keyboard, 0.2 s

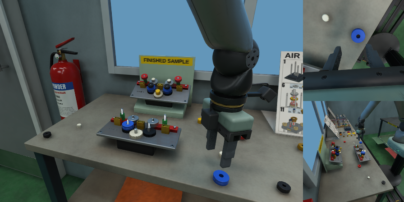R 153 270 317, 0 100 -1, 21 -1 -98, 51. Base. Camera 345, 0 39 92, 100 1 0

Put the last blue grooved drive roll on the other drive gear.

> d10 f10 s10
